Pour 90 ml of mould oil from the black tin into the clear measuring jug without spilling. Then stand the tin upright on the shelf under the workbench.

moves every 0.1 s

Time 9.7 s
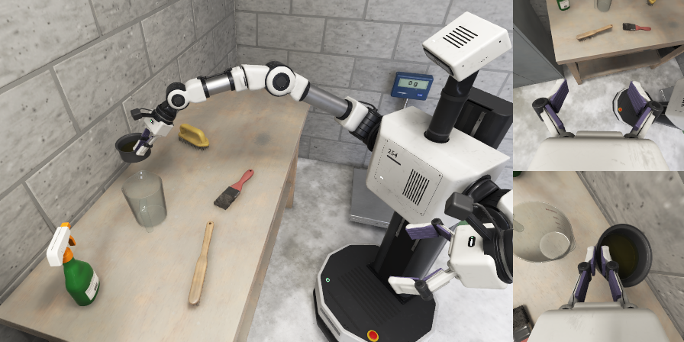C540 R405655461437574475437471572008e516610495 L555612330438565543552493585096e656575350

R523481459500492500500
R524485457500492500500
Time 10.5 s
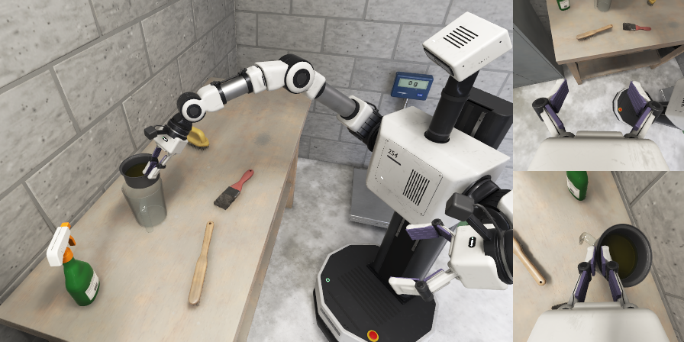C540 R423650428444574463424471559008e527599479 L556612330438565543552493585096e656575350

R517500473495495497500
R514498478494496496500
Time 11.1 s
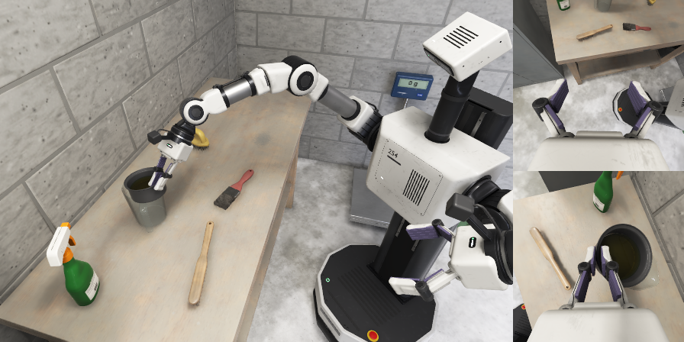C540 R431649414453573451419485556008e528600476 L556612330438565543552493585096e656575350

R500491503491500494500
R499492503492500495500
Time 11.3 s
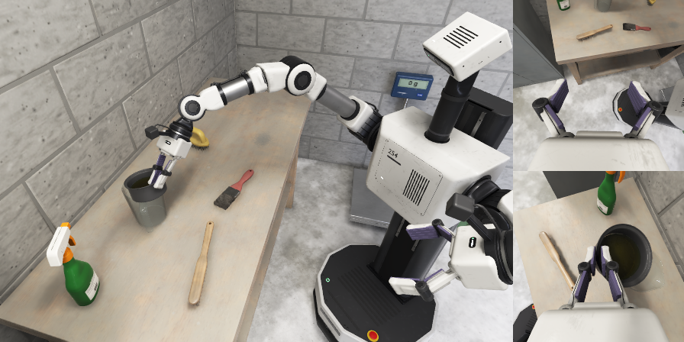C540 R431648414456571445418493557008e526601478 L556612330438565543552493585096e656575350

R500493503494500497500
R501495503495500498500
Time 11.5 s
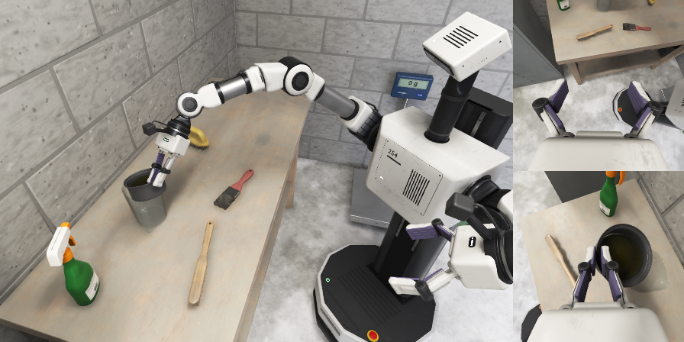C540 R431646415459570441418500557008e525601479 L555612330438565543552493585096e656575350

R501496502497500498500
R501497502498500499500
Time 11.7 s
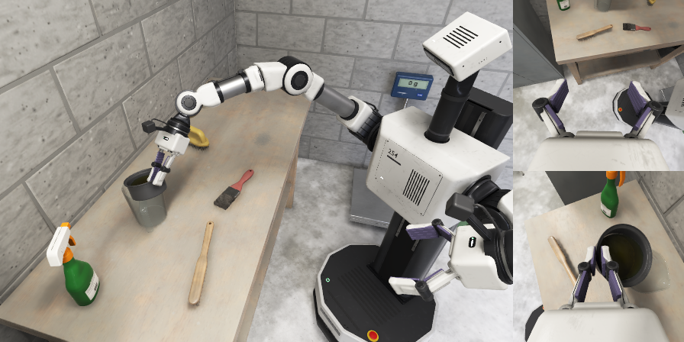C540 R431646415461569439418503557008e525602479 L556612330438565543552493585096e656575350

hold
R501498501
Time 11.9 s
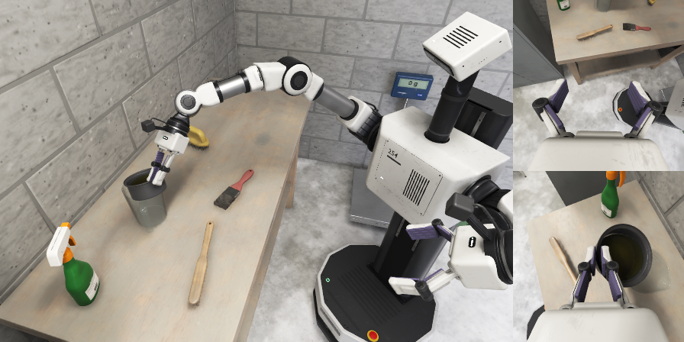C540 R430646415461569439418504557008e525602480 L555612330438565543552493585096e656575350

R501498501500500500500
hold
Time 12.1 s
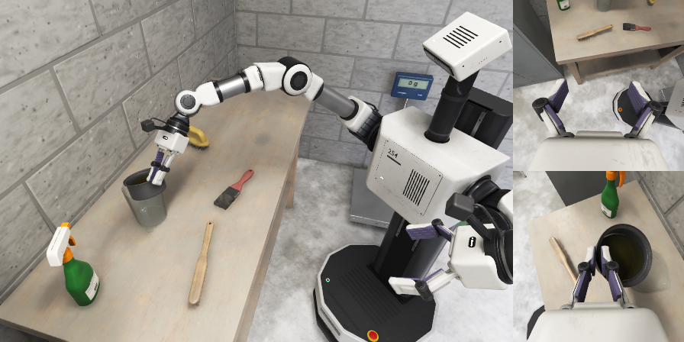C540 R430645415461569439418504557008e525602480 L556612330438565543552493585096e656575350

hold
hold
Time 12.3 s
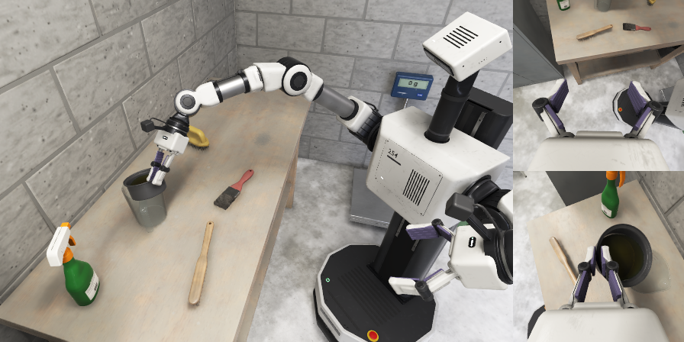C540 R430645415461569439418505557008e524602480 L555612330438565543552493585096e656575350

hold
hold
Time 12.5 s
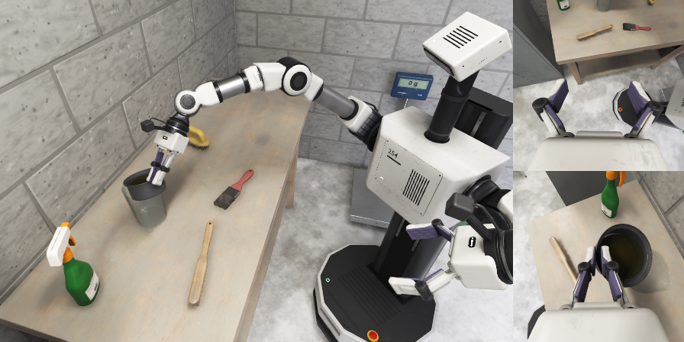C540 R430645415461569439418505557008e524602480 L555612330438565543552493585096e656575350

hold
hold
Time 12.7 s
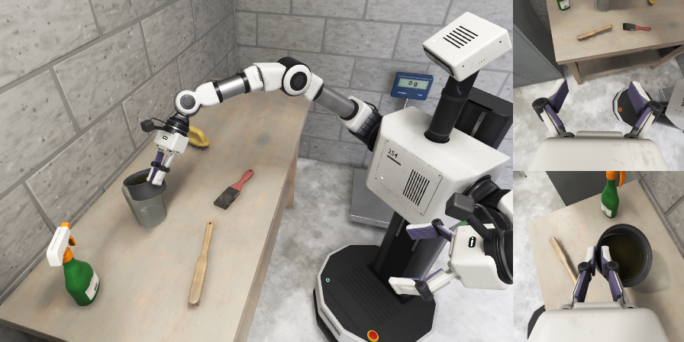C540 R430645415461569439418504557008e524602480 L555612330438565543552493585096e656575350

hold
hold
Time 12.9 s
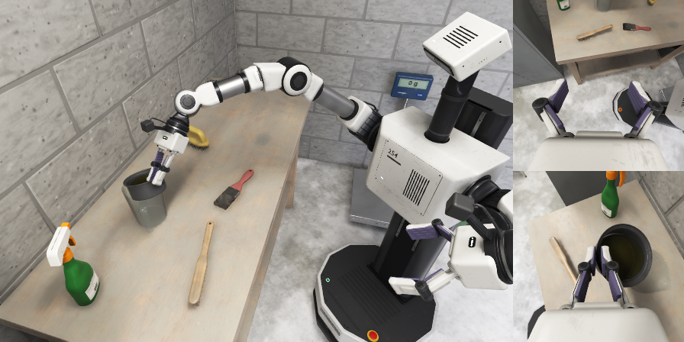C540 R430645415461569439418504557008e524602480 L555612330438565543552493585096e656575350

R502499502499500500500
R501500502498500500500
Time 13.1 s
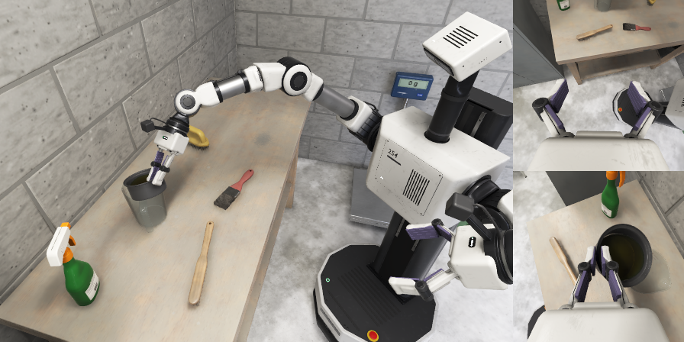C540 R430646415461568438418505557008e524602480 L555612330438565543552493585096e656575350

R501500503497500499500
R500500504495500498500
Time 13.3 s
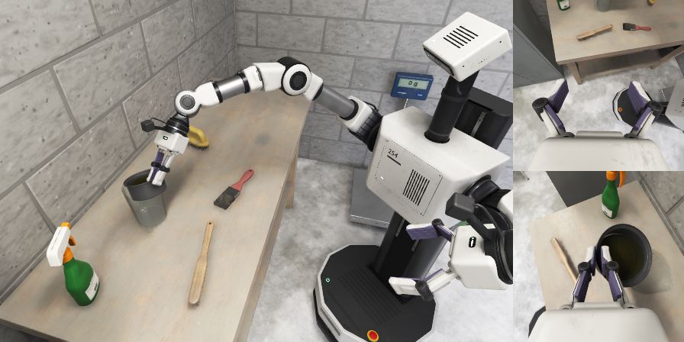C540 R430646415462568437418507557008e524602480 L556612330438565543552493585096e656575350

R500498504494500497500
R500496504494500497500
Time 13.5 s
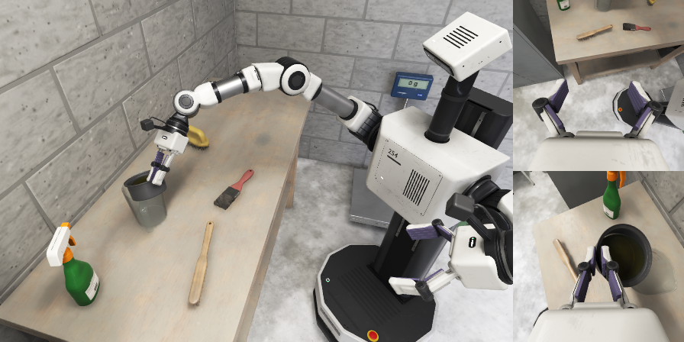C540 R430646416463566434418511556008e523603482 L556612330438565543552493585096e656575350

R500495504494500497500
R500494504494500496500
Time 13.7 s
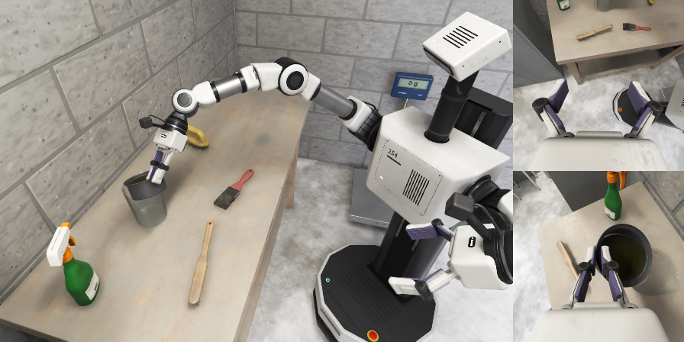C540 R430645417465564431418515556008e522603483 L555612330438565543552493585096e656575350

R499494504493500496500
R499494504493500496500
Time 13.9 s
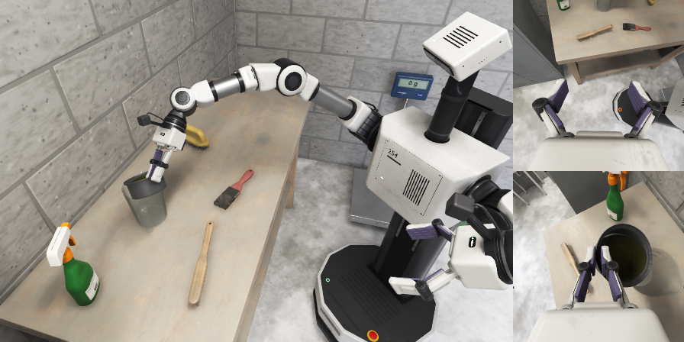C540 R429644417467562428419521555008e521605484 L556612330438565543552493585096e656575350

R499495504494500496500
R499496504494500496500
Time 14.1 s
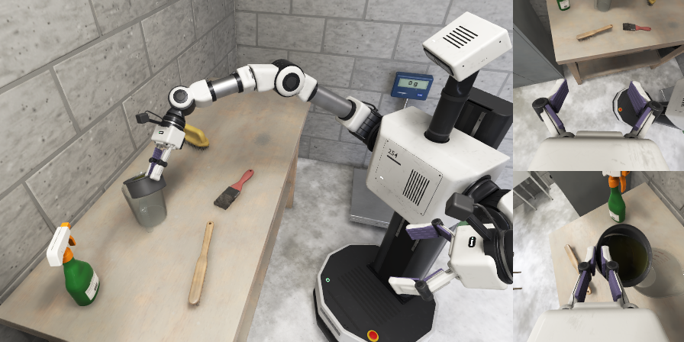C540 R429644418469559426420526554008e520606485 L555612330438565543552493585096e656575350

R499495504494500496500
R499495505494500496500
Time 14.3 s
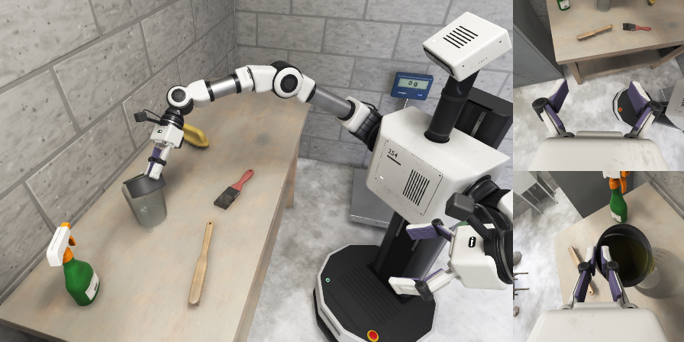C540 R428643418471557423421531553008e519607486 L555612330438565543552493585096e656575350

R499495504494500496500
R500497504494500496500
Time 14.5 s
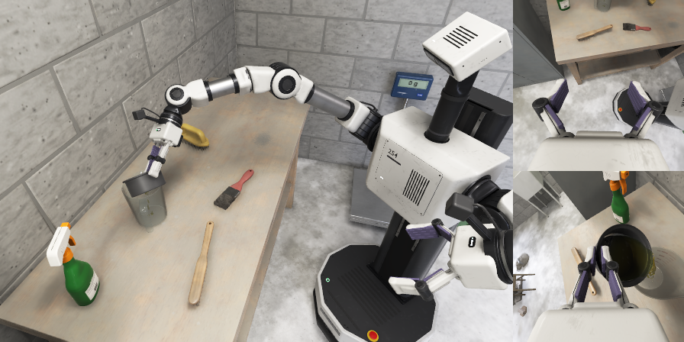C540 R428642419473555421422536551008e518609487 L555612330438565543552493585096e656575350

R499496504494500496500
R499496505494500496500
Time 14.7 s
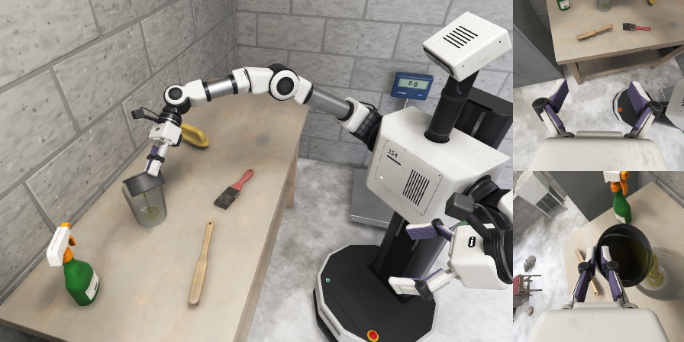C540 R427642420475552418423541549008e517610487 L555612330438565543552493585096e656575350

R499497504495500497500
R500497504495501497500
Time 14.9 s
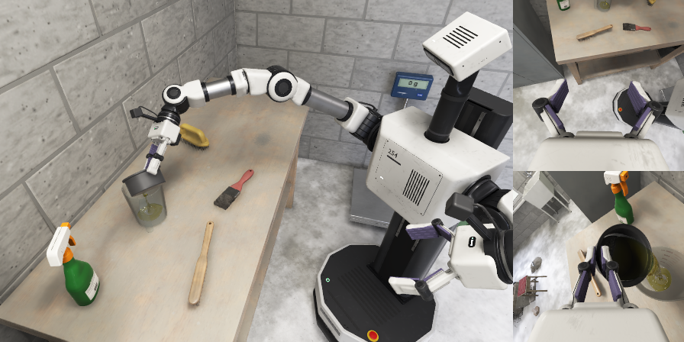C540 R427641421476550416424545548008e516612488 L555612330438565543552493585096e656575350

R500497504495501497500
R500497504495500497500
